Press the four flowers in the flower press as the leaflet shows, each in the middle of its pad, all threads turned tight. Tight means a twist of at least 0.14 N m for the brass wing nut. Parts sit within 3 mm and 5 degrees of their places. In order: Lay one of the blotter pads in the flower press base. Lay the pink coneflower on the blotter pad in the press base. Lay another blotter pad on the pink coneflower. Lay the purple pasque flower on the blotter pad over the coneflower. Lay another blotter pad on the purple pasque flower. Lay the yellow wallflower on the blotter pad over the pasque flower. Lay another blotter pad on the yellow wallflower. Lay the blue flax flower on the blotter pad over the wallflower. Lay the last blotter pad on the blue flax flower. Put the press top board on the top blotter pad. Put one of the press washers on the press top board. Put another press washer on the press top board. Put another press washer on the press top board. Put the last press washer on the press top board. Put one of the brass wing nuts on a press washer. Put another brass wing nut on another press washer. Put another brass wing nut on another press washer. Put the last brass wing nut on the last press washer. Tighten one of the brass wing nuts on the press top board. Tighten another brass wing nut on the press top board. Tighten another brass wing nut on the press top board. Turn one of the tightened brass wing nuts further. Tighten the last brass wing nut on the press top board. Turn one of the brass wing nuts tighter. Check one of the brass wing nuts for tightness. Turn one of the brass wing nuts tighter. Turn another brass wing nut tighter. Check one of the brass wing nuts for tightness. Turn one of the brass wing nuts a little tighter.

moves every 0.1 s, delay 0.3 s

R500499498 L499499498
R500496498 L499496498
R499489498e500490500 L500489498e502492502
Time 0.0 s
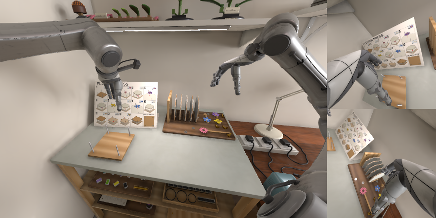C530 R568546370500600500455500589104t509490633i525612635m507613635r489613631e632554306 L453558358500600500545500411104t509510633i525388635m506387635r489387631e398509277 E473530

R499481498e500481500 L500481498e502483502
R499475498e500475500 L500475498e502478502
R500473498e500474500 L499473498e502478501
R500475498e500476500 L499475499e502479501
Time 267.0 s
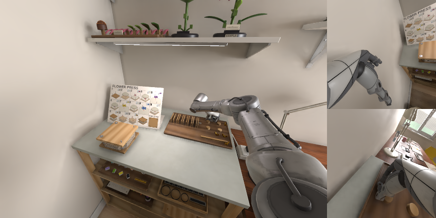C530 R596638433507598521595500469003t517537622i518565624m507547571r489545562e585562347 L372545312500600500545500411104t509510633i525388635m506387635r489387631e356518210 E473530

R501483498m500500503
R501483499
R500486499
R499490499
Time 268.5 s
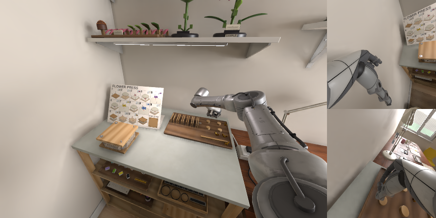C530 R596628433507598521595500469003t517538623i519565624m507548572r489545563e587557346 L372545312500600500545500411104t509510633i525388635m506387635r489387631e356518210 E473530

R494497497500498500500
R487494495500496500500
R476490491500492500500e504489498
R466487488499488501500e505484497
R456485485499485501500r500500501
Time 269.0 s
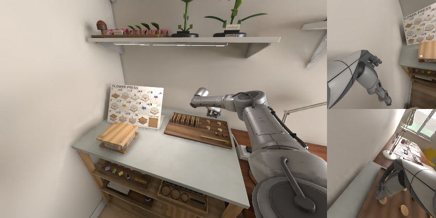C530 R595628433507598521595500470003t517538623i519565624m507548572r489545563e588556346 L372545312500600500545500411104t509510633i525388635m506387635r489387631e356518210 E473530

R451485484499483500500t501505498i500495498
R448485484499483500500t501506498m500500499r500500499
R447487483498483501500i501494497m500500498r500501498
R447488483498482501500t501507498i501493497m500500497e492490503
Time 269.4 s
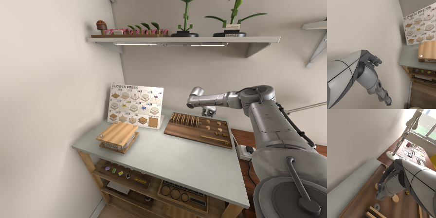C530 R581623429503598521599500485003t517538623i519565624m507548572r489545563e591550344 L372545312500600500545500411104t509510633i525388635m506387635r489387631e356518210 E473530

R448488483499482501500t501508497i501492496r500501498
R447488483500483501500
R447490483499483501500t502509497i502491497m500501499
R447491483499483501500
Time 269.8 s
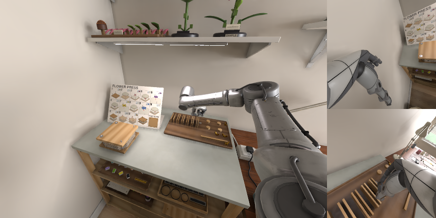C530 R559618422498598520599500511003t517538623i518565624m507548570r489546562e591546344 L372545312500600500545500411104t509510633i525388635m506387635r489387631e356518210 E473530

R448492483499483501500e482496507
R447493483500483501500t501506498i501493497
R447492483500483501500t501505498i500494497
R447493483500483501500t501504498i500495497m500499502r500499501
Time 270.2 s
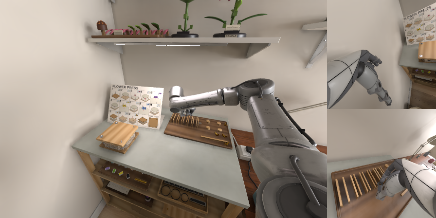C530 R537614415492598518594501535003t518538623i519565624m507549568r489546561e587544346 L372546312500600500545500411104t509510633i525388635m506387635r489387631e356518210 E473530

R447494483500483501500m500499503r500499502e475500508
R447495484500483501500e472500508
R447496484501483501500t501504499r500500502e473501507
R447497483501483501500m500500501e470504507
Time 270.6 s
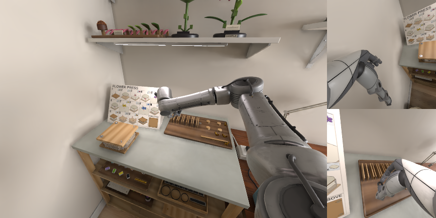C530 R514611408488598515582501557003t518538623i518566624m507549568r489546561e578544349 L372546312500600500545500411104t509510633i525388635m506387635r489387631e356518210 E473530

R448498483501483501500e469503506
R448500484501483501500e469503505
R449501485501483501500
R453502486501485500500t501505498i501495498
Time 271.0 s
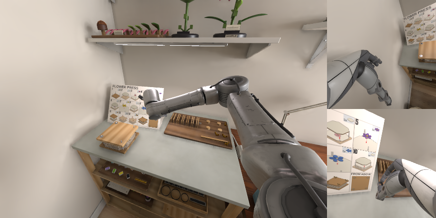C530 R491610402484598512565501576003t517538623i518565624m507548571r489545563e567544352 L372546312500600500545500411104t509510633i525388635m506387635r489387631e356518210 E473530

R457503487501486500500t501506498i501494497m500500499r500500499
R465504489500488501500t501507498i501493497m500500498
R474504492500491501500t501506498i501494497r500500498e481503500
R485502495501495501500t501507498i501493497r500501498
